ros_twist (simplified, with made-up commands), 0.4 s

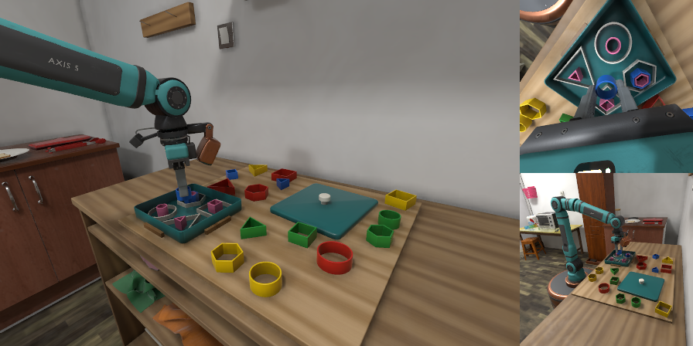R 576 28 91, 1 -1 -100, 40 92 -1, 36. Base. Camera 304 -543 340, 65 68 -34, 71 -70 -5

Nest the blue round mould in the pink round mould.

twist: {linear: {x: -0.071, y: 0.080, z: -0.026}, angular: {x: 0.00, y: 0.00, z: 0.00}}
gripper: {position: 0.032}
cmd_vel: {linear: {x: 0.000, y: 0.000}, angular: {z: 0.000}}
